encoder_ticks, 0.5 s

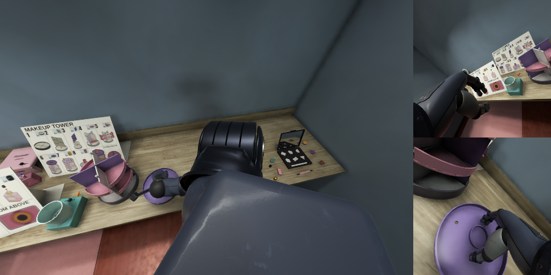R joints -12 18 -18 106 -24 -76 75, 394 -284 18, 1 -2 -100, 67 -75 2, 78, tips 15 0 125, 24 93 125, 6 93 125, -10 40 66, -21 39 60. L joints 14 39 -5 130 49 -66 4, 510 200 361, 37 -21 -90, -78 46 -43, 22, tips 15 -29 124, 24 -65 125, 6 -65 125, -10 -41 66, -21 -39 60. Torso joints 832. Base. Head -73 50. Camera 72 -74 760, 18 -62 -76, -96 -29 0
1909,2256,1843,3253,1779,1179,2900,78,15,0,125,24,93,125,6,93,125,-10,40,66,-21,39,60,2206,2497,1995,3522,2606,1291,2097,22,15,-29,124,24,-65,125,6,-65,125,-10,-41,66,-21,-39,60,832,0,0,2048,1212,2613

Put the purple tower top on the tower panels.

1909,2256,1843,3247,1779,1184,2903,68,15,5,124,24,88,125,6,88,125,-10,40,66,-21,39,60,2208,2496,1994,3521,2605,1291,2098,22,15,-28,124,24,-65,125,6,-65,125,-10,-41,66,-21,-39,59,832,0,0,2048,1213,2613
